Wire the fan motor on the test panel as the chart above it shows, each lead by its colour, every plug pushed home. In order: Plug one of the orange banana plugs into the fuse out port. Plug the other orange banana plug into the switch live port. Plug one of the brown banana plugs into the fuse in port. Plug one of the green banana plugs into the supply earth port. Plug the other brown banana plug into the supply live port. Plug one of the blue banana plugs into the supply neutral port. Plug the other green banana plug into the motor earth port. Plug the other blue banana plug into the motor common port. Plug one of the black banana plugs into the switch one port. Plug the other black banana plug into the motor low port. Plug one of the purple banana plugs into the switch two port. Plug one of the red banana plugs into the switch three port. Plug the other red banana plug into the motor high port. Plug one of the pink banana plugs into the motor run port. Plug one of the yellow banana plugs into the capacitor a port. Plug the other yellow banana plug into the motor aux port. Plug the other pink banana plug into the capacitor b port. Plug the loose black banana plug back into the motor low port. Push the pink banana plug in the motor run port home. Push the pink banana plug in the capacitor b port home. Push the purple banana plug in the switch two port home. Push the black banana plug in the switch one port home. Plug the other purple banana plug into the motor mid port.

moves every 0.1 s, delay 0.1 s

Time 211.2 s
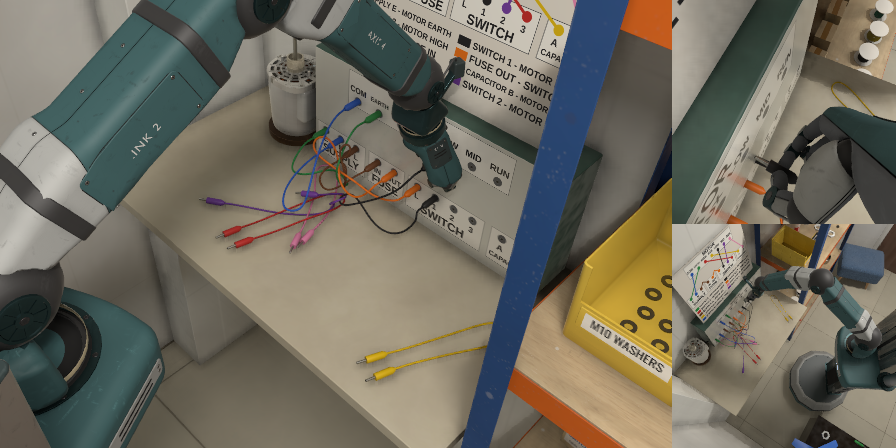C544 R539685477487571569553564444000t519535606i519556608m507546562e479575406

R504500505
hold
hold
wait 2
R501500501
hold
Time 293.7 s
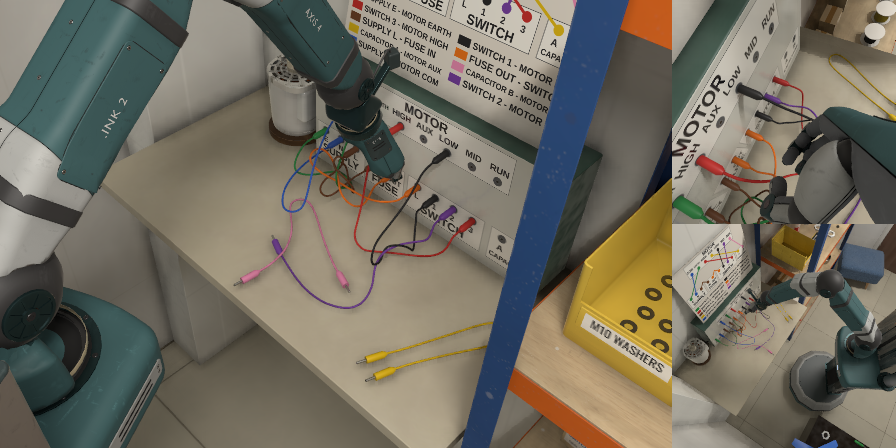C544 R516682476484566573566562458008t518530606i518563607m506543574e468562404

R494519477491463479500
R495520477491463479500
R495520477490464478500
R495519477489464477500
R494520476488464477500
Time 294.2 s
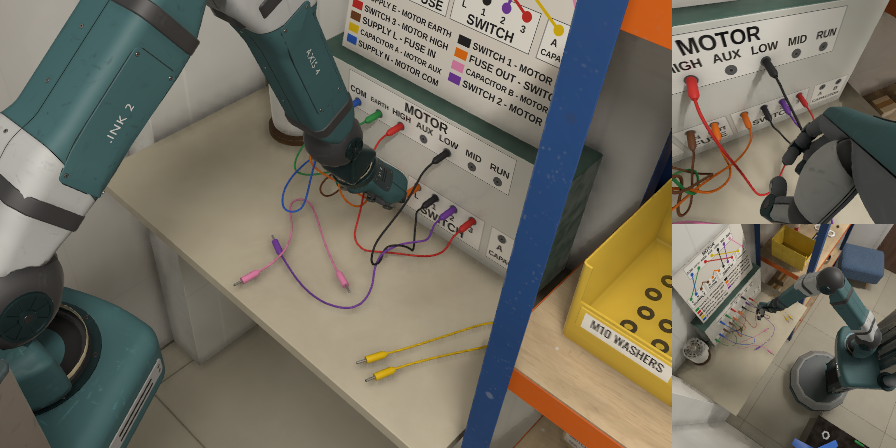C544 R513693463473585545596527507008t518530606i518563607m506543574e472564403

R493524473487467477500
R492529471488471479500
R492531472492482486500
R493530475496493494500
R495525481499500498500
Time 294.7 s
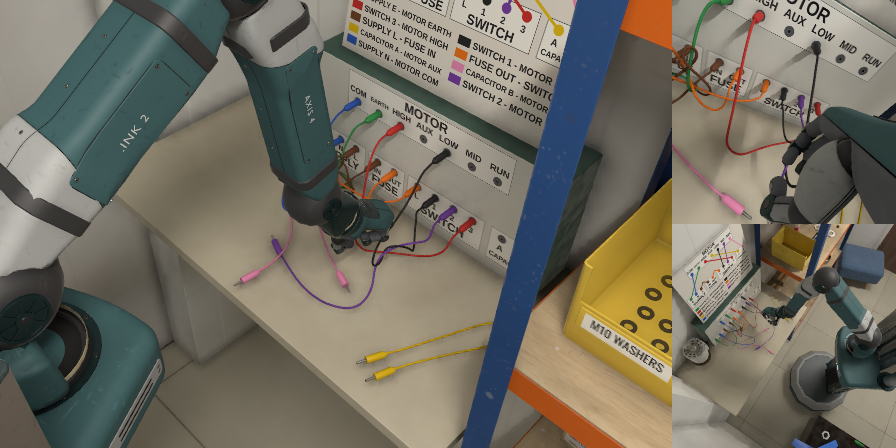C544 R511707448489598519587500549008t518530606i518563607m506543574e478572405

R497518486
R498509492
R499503497
hold
hold
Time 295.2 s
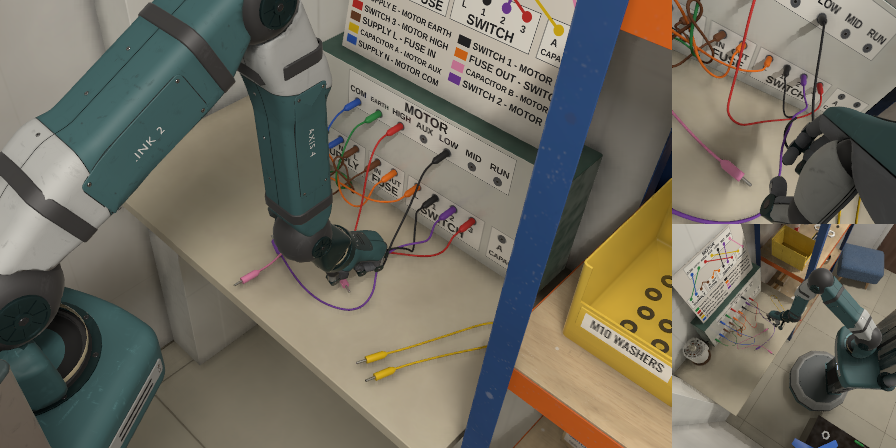C544 R509713443490598518587500549008t518530606i518563607m506543574e481576406

R499504504t500498500i500502500
R497508509500498500500
R495513516500497500500
R493517520500496500500
R492521521500496501500
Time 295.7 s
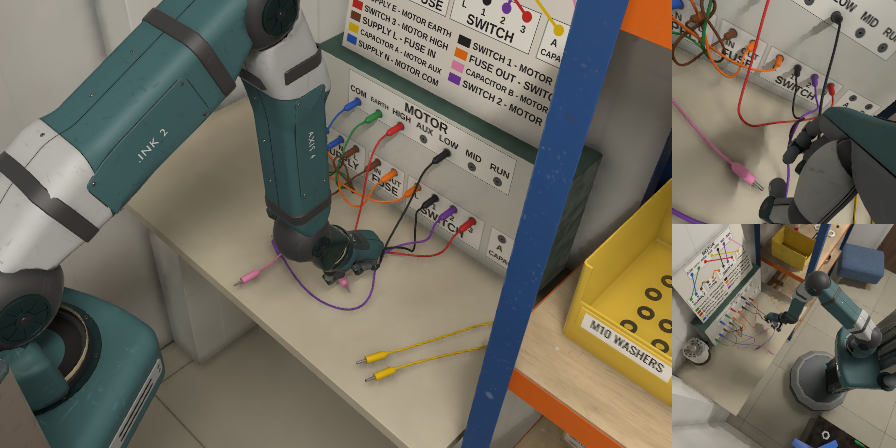C544 R507719449489598518585500553011t518528606i518565608m506543574e480581410

R493523519500496500500
R495523512500497500500
R497521505
R499516502
R500510501
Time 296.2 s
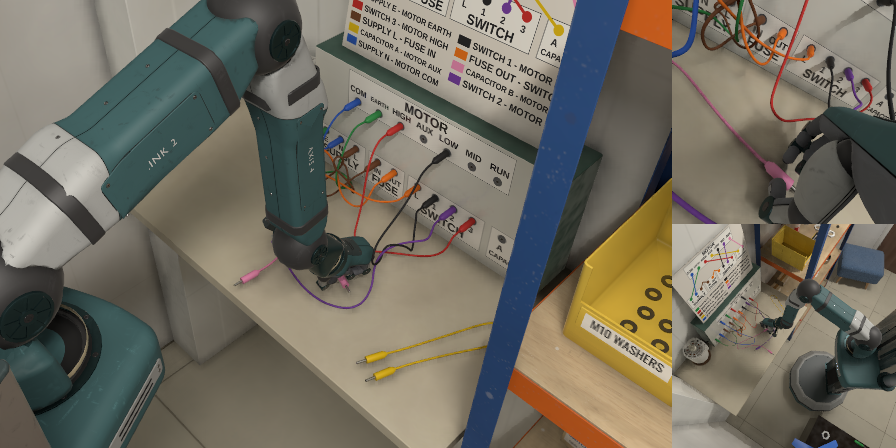C544 R505729454488598517583500555011t518528606i518565608m506543574e481591415

R500505500
hold
hold
Rt499505500i500495500
hold
Rt500504500
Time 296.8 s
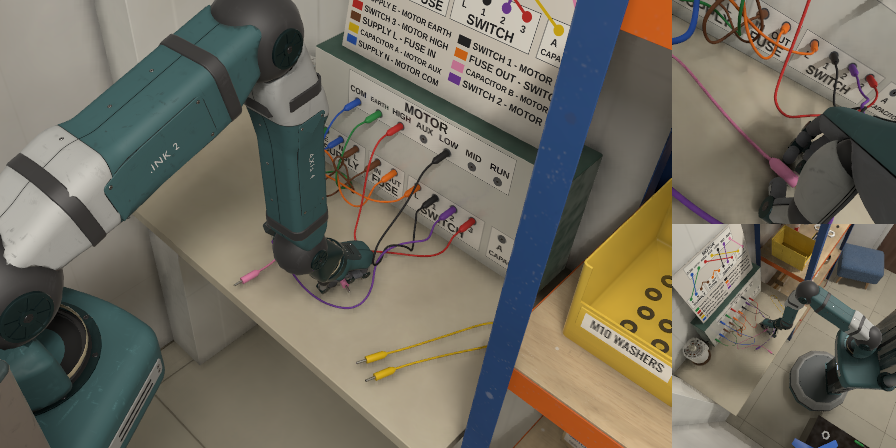C544 R505730454488598517583500555006t517531606i518562608m506543574e481592416

Ri500495500
Rt500501501
Rt500498501i501495501
Ri500499500
Rt500501499i500499499m500500499
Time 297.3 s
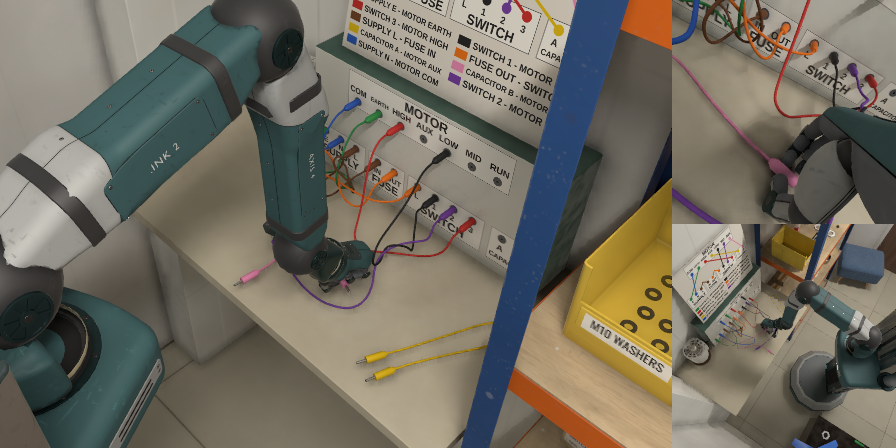C544 R505730454488598518583500555003t518532606i519557608m506543574e481592416

Rt500504498i500498498m500500497
Rt501505498i501496498
Rm500500497
Rt501505499i501495499m500500497
R500501500498496498500t500503499i500497499m500500497
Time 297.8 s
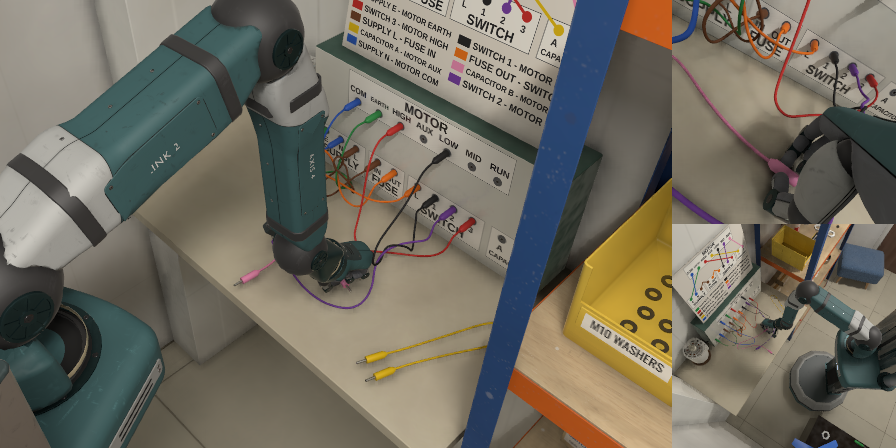C544 R505730454488598517583500555001t518534605i519557607m506544571e481592416

R500501500494489495500t500502499m500500497
R499501501490483492500t500503499m500500497
R499501501489480490500i501496499m500500497
R500501501489478489500t500504499m500500497
R500501501489477488500t500504498i501495498m500500497
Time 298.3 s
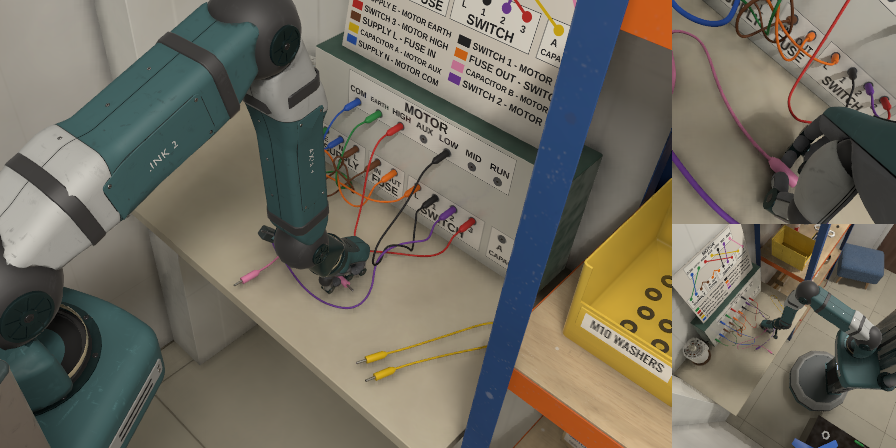C544 R506730453498600503567499574001t518535606i519557607m506544566e480591416

R499502500490477487500m500501498
R499502500491477486500
R499502500492477485500m500501499
R499502500493478484500
R499502499494479482500
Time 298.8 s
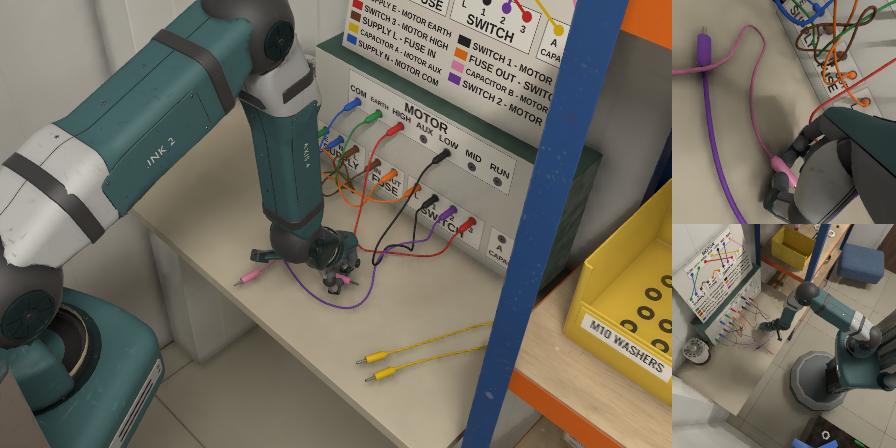C544 R507730454525596492533499594001t518535605i519557607m506545563e478592418

R499502499495479481500
R499502499496481481500
R499503499497484482500
R499503499499489486500
R500503499499494493500
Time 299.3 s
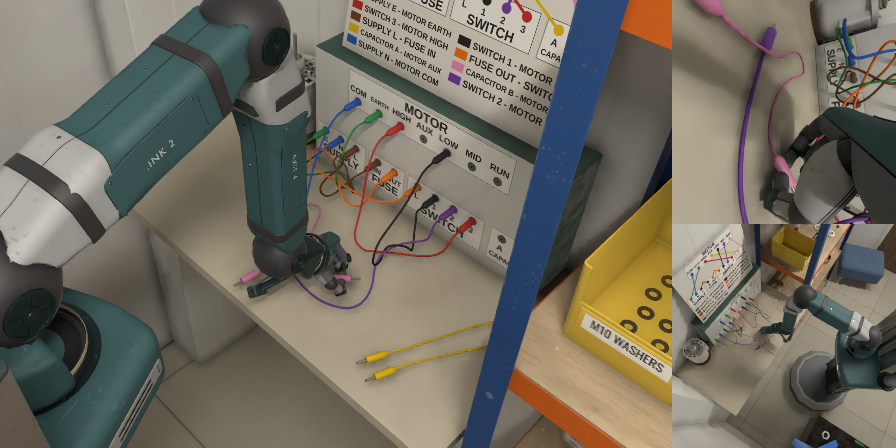C544 R507729454556583500501500600001t518535605i519557607m506545563e477596420

R500503499
hold
hold
hold
R500500500500500500500
hold
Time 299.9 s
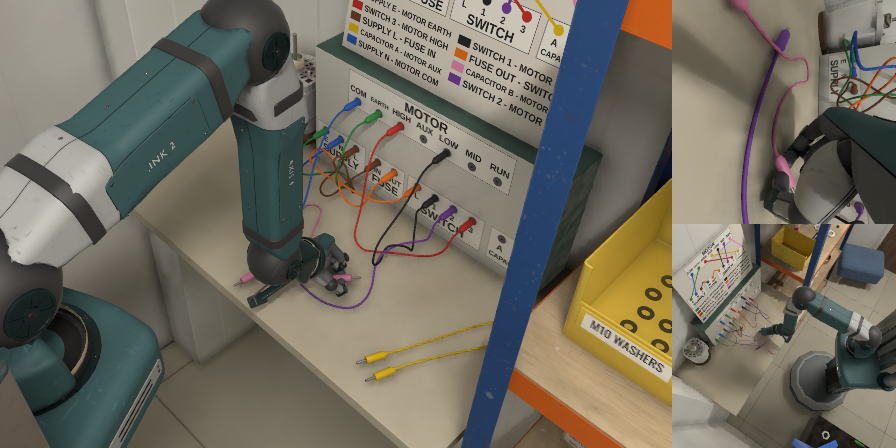C544 R507729454558581501498500600001t518535605i519557607m506545563e477596420

hold
hold
R500500500
hold
hold
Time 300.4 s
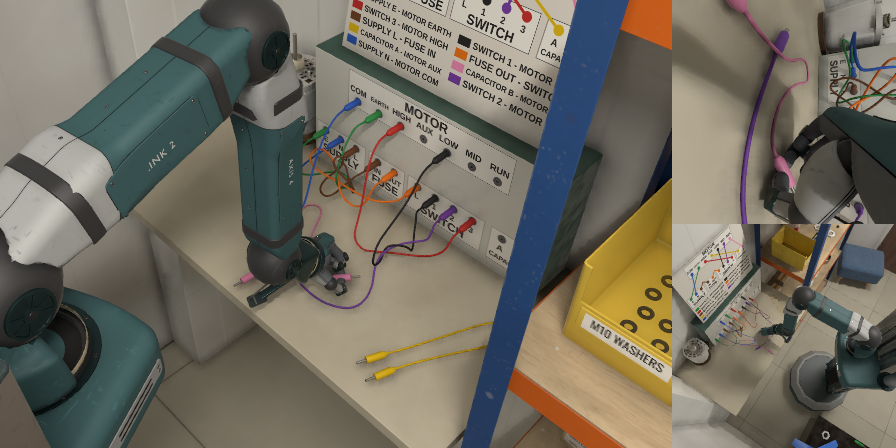C544 R507729454558581501498500600001t518535605i519557607m506545563e477596420

hold
hold
Rt500502499i500497499
Rt500501500i500499500
Rt500498500i500502500
Rt500496500i500504499
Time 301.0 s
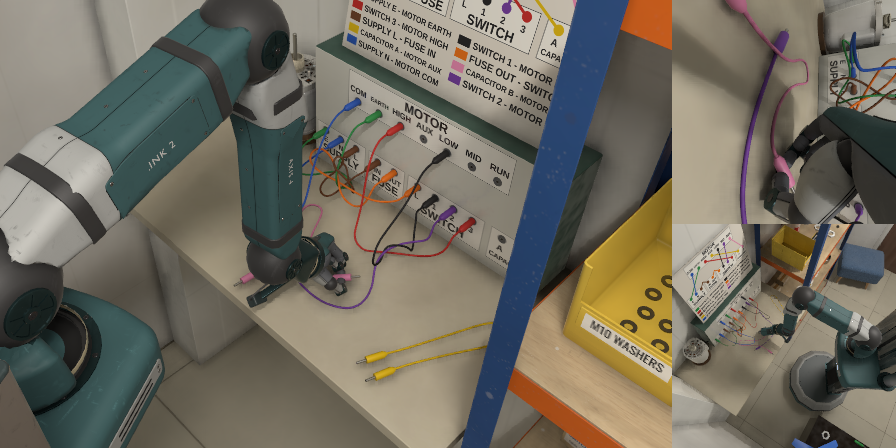C544 R507729454558581501498500600002t518534606i518558608m506545563e477596420

Rt500496501
Rt500497501
Rt500499500
Rt500499499
R499500500
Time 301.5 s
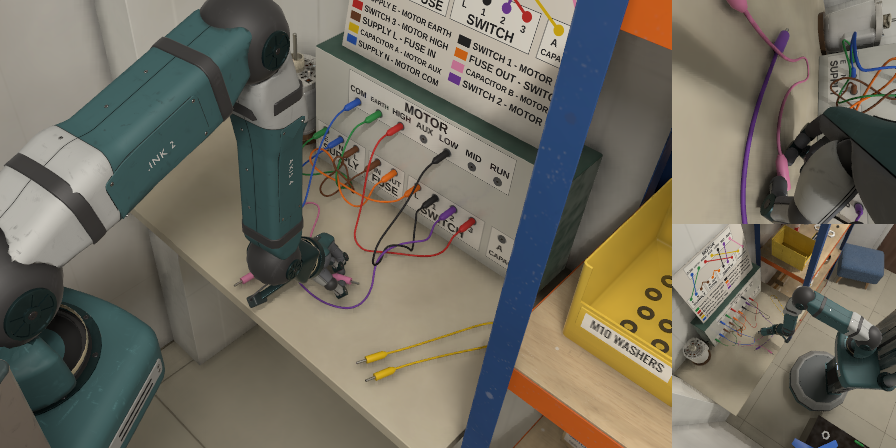C544 R507729454559581501498500600008t518530606i518561607m506545563e477596420

R497501499500499500500
R495501498
hold
R499501500i500500501
R500503500
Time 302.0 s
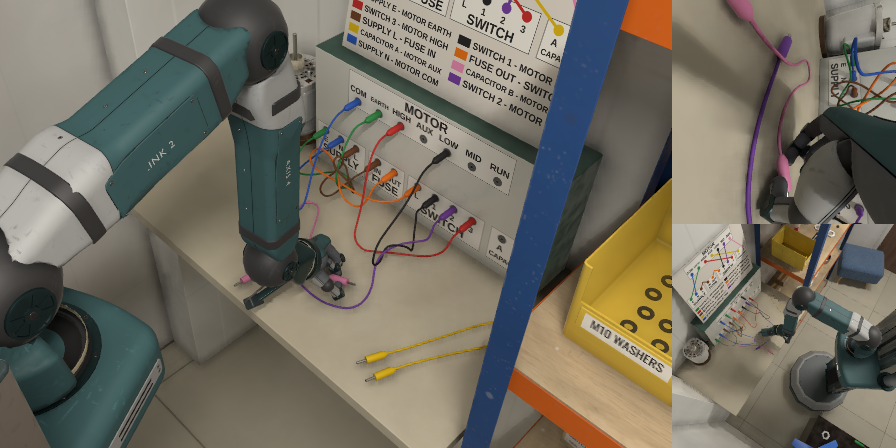C544 R506729454559581502497500600008t518530605i518561606m506545563e477596421

R500504500
Ri499501501
hold
Ri499502502
hold
Rt500504501i500498502m500499512
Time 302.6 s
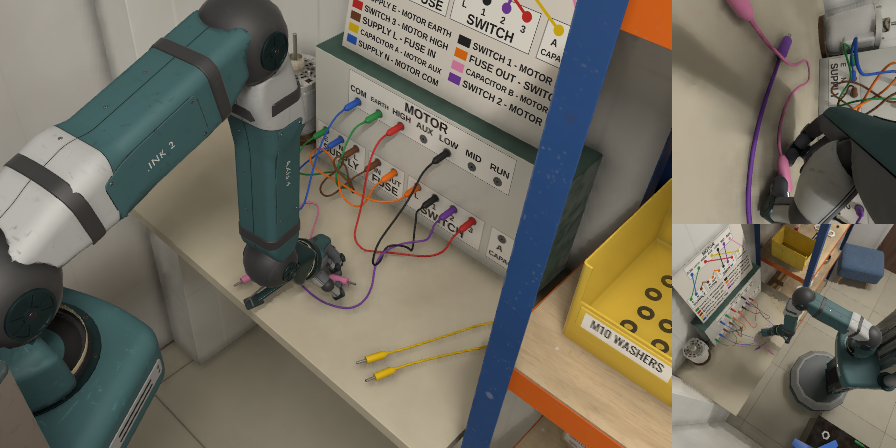C544 R506729454559581502497499600008t517530605i518560606m506545563e477596421

Ri500497502
Rt500504501
Rt501500500i500500501m500500502
Rt501503498i501497498m500500498
Rt501507496i501493496m500500497
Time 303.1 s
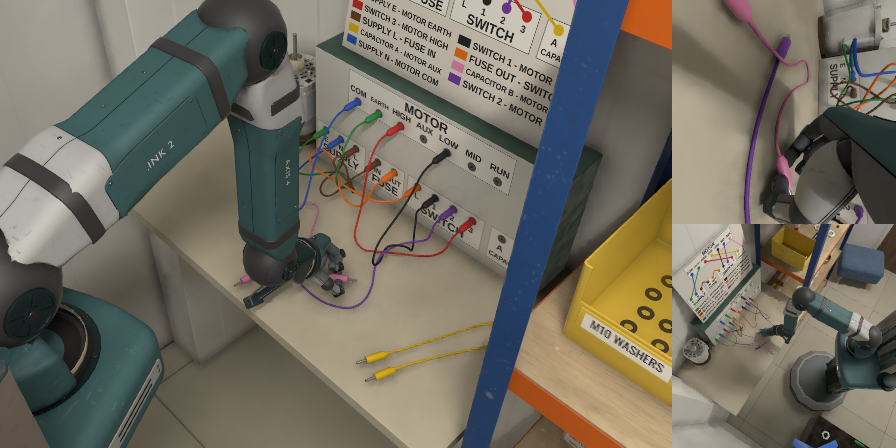C544 R506729454559581502497499600003t517533605i518559607m506543574e476596421

R500502498m500500497
R500497499499499500500t501507498i501493498m500500497
R501493500t501507498i501493498m500500497
R501489500t501505499i501495499m500500497
R500488500t501502500i501498500m500500497
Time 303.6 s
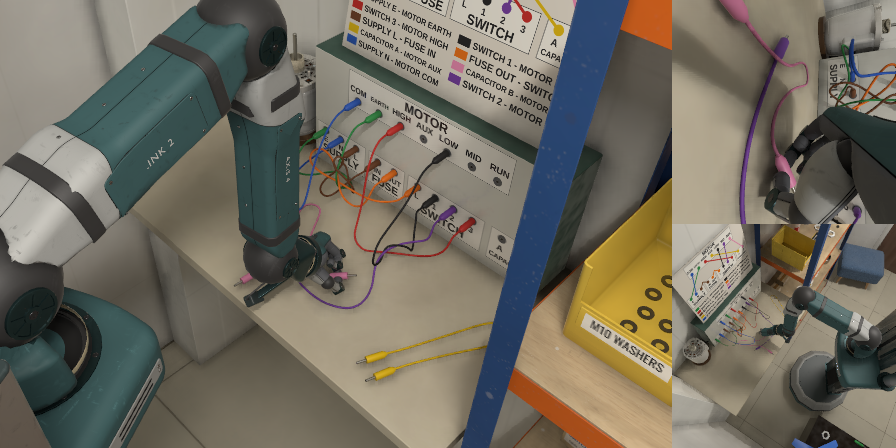C544 R506727454559581501497501600000t517535605i519556607m507544569e476594420

R500488500m500500497
R500491500i500497499m500500497
R500495500t500504498i500495498m500500497
hold
hold
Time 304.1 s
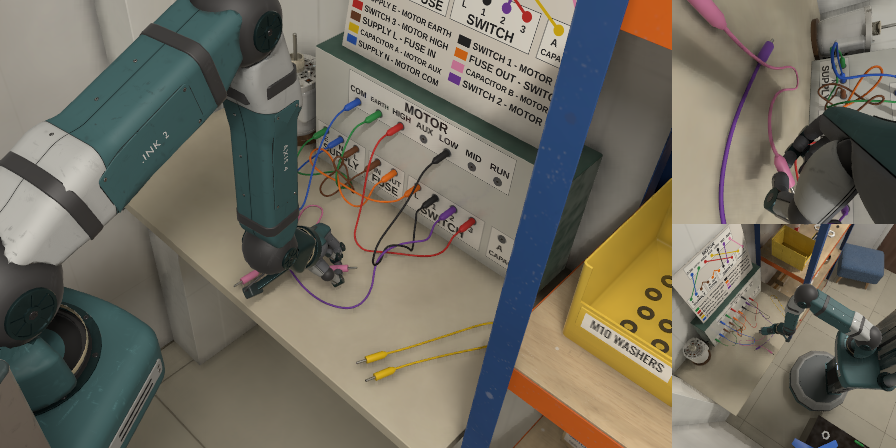C544 R506723454559581502497500600000t518535605i519556607m507544564e475590419

Rt501504499m500501499
hold
hold
hold
R500491500t500507497i501494497
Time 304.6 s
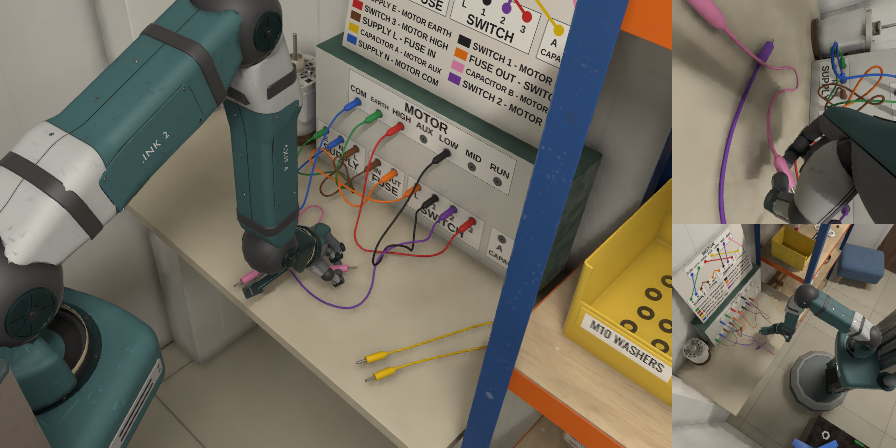C544 R506723454559581502497500600001t518535606i519556607m507545563e475590419

R501481500499499500500t501509496i502492496
R506469499496498499500
R512461498492496498500
R524461497485491496500t501510495i501490494
R535466495478487495500
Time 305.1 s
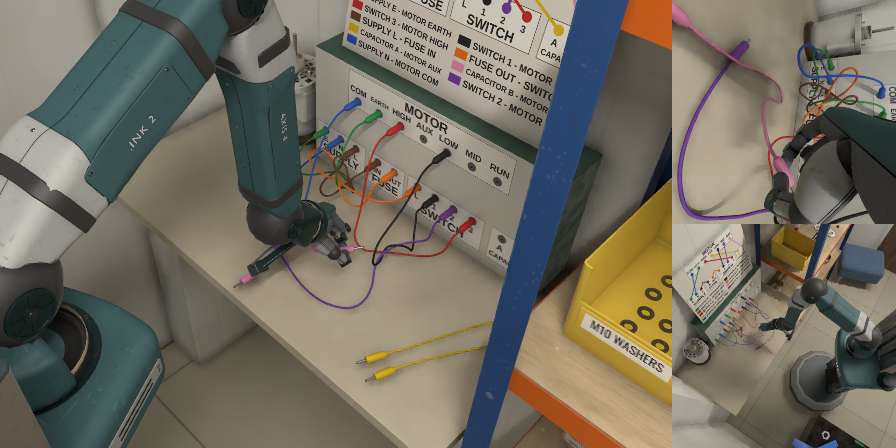C544 R511708453562579496490513599000t517535606i520556608m507545563e472574412

R541471495475484496500t502512494i501489493
R542473494474482498500t502514493i502487492
R542475494475480499500t502515492i502486491
R542476493477479501500t503517491i501484490
R543476493478479502500t504518489i502483489
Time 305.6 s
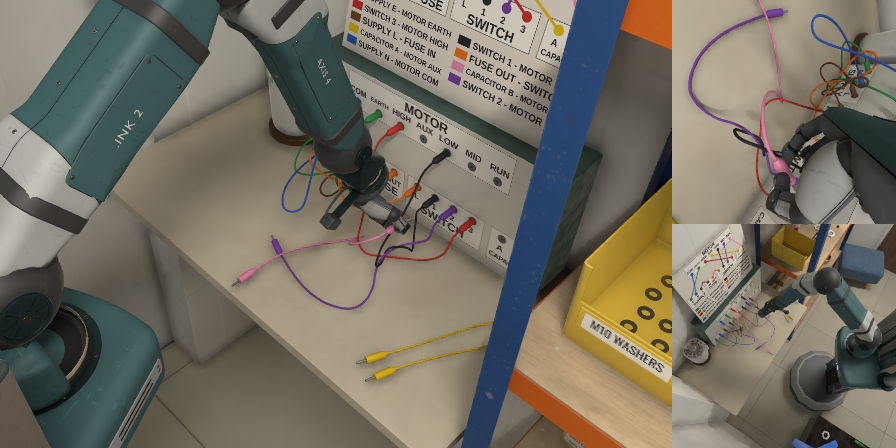C544 R532693451569571485462553576000t516536606i519556607m507545563e475567403

R543477494480479504500
R544479499482479505500
R544483505485482506500
R538492512491488504500
R530500517
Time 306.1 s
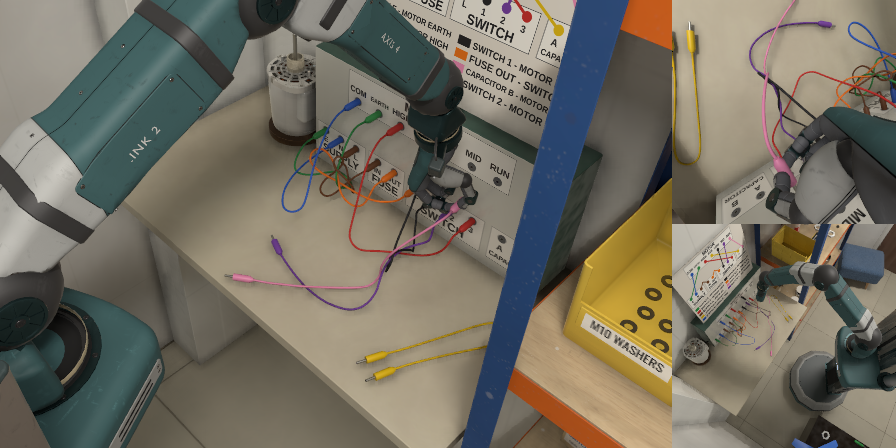C544 R554684453569572488438566541000t517536605i519556608m507545563e483575403

R520503516499498500500
R513502511
R506501505t503517491i503484490m500501499
R502500502t503513494i503488493
Rt502508496i502492495m500501498
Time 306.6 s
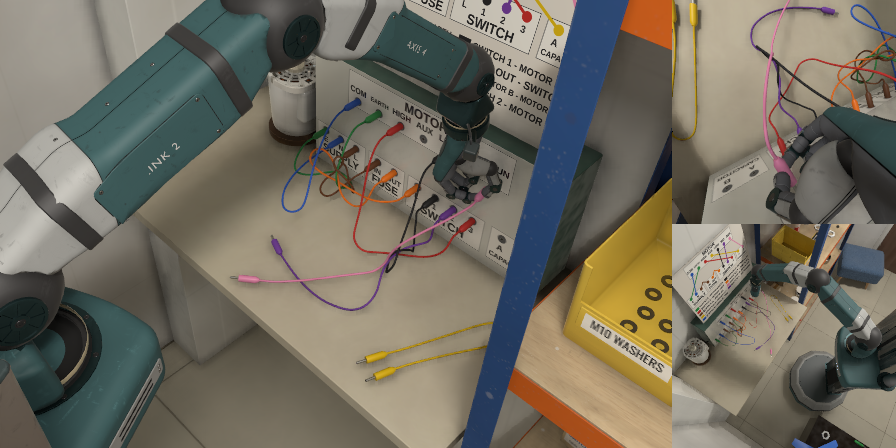C544 R560685458569572489437567540000t517536606i519556608m507546562e486583405

Rm500500499
hold
Ri501492496m500499501
hold
hold
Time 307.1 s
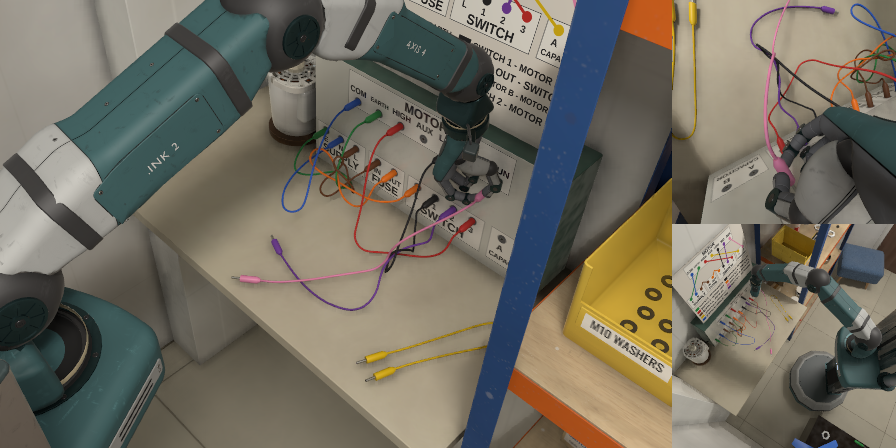C544 R560685458569572489437567540000t517536606i520556608m507545562e486583405

hold
hold
hold
R500500500504503497500
R501500501507507494500
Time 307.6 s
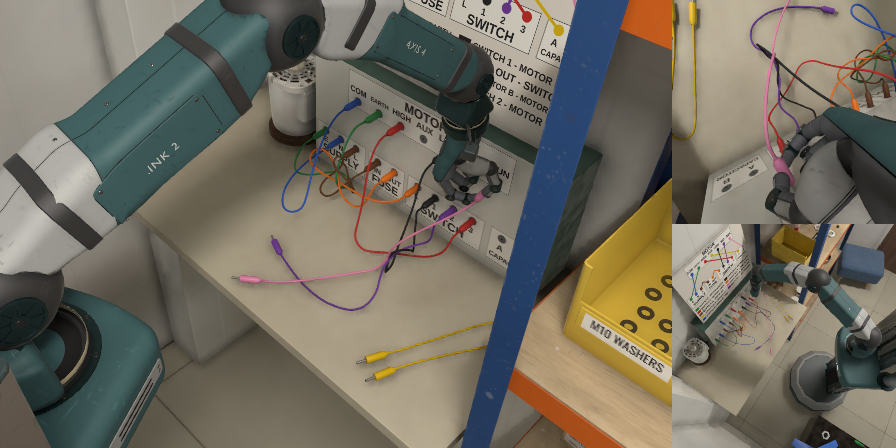C544 R560685458570571489439567542000t517536606i520556608m507545562e486582405

R501499501509508493500
R501499501508507494500
R502500502505504496500
R503500503
R503500504
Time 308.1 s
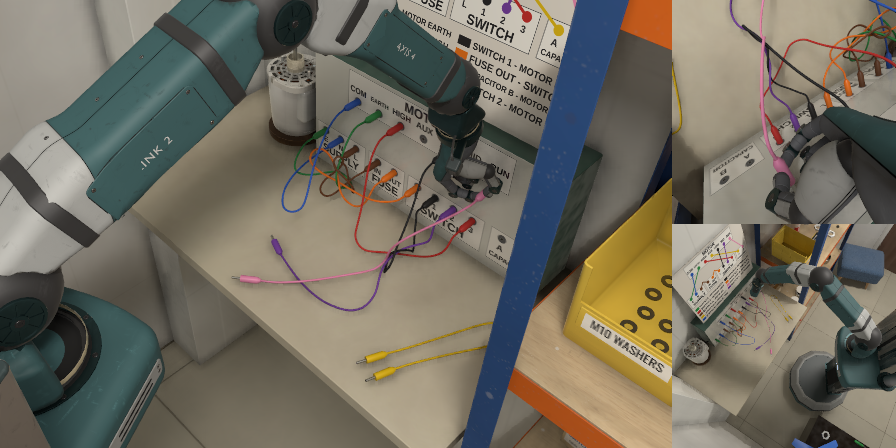C544 R561685459574566490449566555000t517536606i520556608m507545562e485578404

R503499504
R503499504
R503499504
R502500503
hold
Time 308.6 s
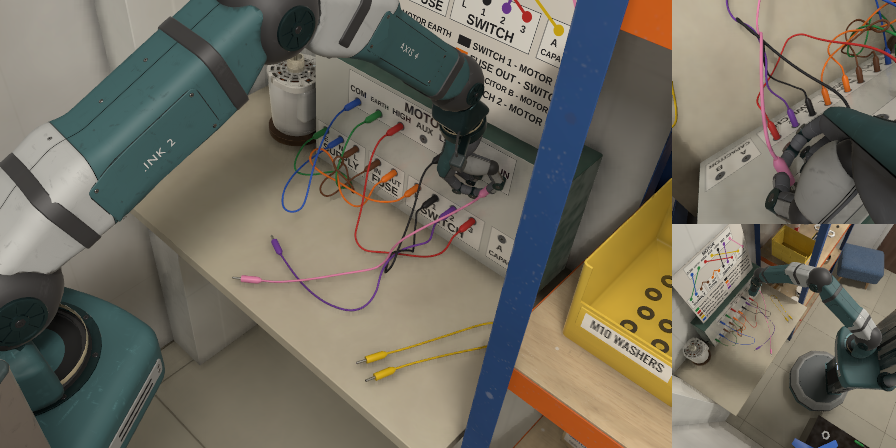C544 R562685461574566490448566555000t517536606i520556608m507545562e485580405

Rt503511495i501490494
Rt503513494i501488493
R501500501501499499500t503516492i501486491
R500500501502495495500t502511494i500489493
R501499501503491490500
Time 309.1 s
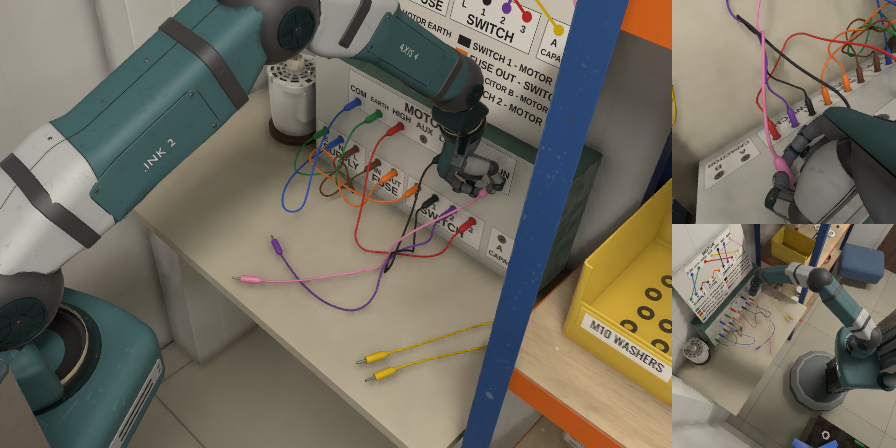C544 R562685461577563494449567553000t518536606i519556608m507545562e485579404

R501498501504489488500t503513493i503487492
R501498501503490488500t502515492i503485491
R501498502502493492500t503517490i504484489
R502497503t503518489i504482488
R504496505
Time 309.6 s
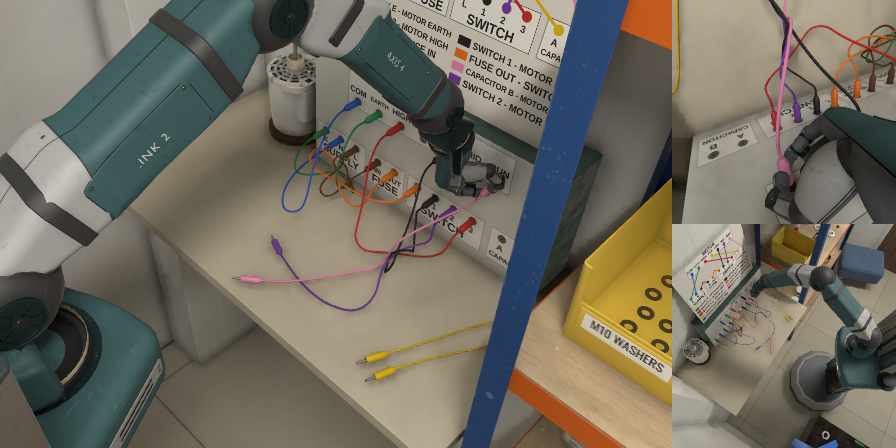C544 R563685462585552506452572550000t518536606i519557608m507545562e483576403

R505496507
R507496508
R508496508
R508496508
R507496508
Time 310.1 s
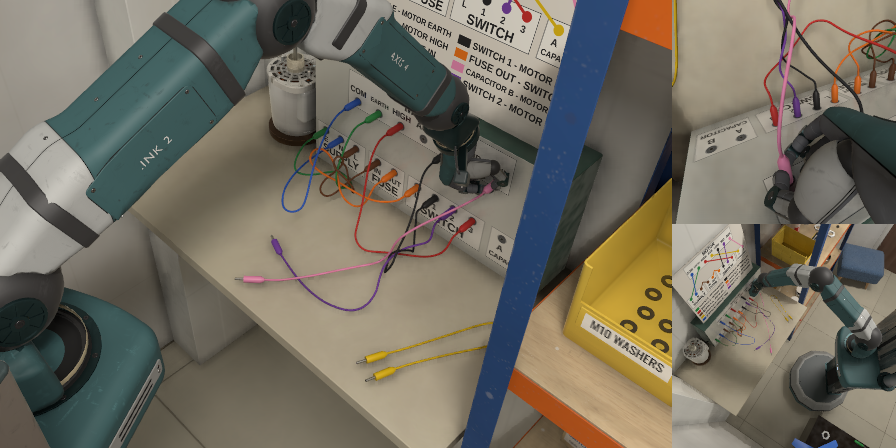C544 R565684463585552506452572550000t519537605i519557608m507545562e484578404

R507496508
hold
R504497506
R502497504
R500498502
R499498501
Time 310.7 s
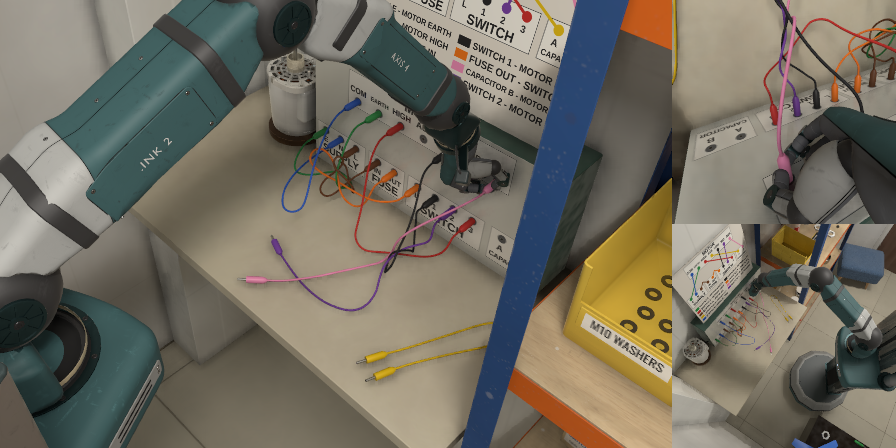C544 R565684463585552506452572550000t519537605i519557608m507545562e484578404

hold
hold
R500500500500500500500
hold
hold
hold
R500500500
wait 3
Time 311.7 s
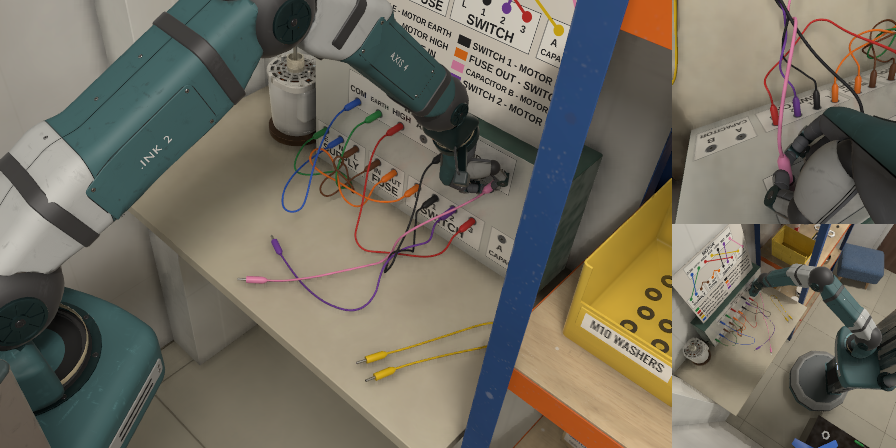C544 R565684463585552506452572550000t518537605i519557608m507545562e484578404

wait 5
Rt501510495i502489494
Rt500501500i500499500
Rt500498500i500502500
Rt500496501i500504500
Rt500494500i499506499m500499502
Rt499493501i499506499m500499506
